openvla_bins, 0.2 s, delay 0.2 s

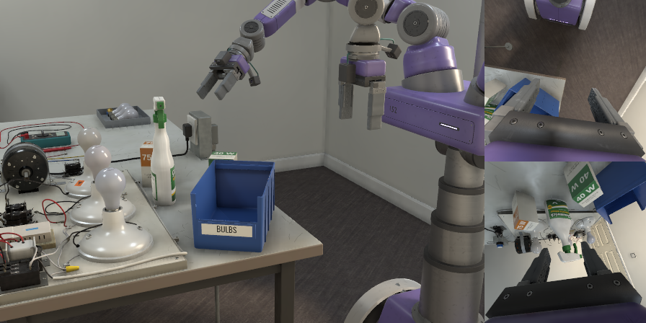R -83 -182 1458, -50 77 -40, 72 11 -69, 60. L 243 -90 1140, 1 95 30, 37 27 -89, 94. Camera 518, -1 -95 -30

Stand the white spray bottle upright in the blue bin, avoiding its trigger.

110 138 120 111 113 146 163 128 128 128 128 128 128 255
